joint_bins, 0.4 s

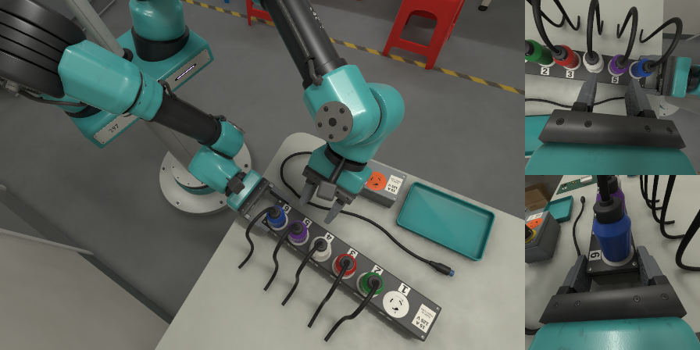R joints -19 63 106 17 -63 156, 718 -14 45, 96 15 -25, 16 -99 0, 70. L joints -10 60 56 21 58 96, 799 40 155, 8 -63 -77, -99 -13 0, 46. Camera 904 -97 671, -40 19 -90, 68 72 -15

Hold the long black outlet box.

128 127 132 128 125 129 152 128 128 128 128 128 128 124
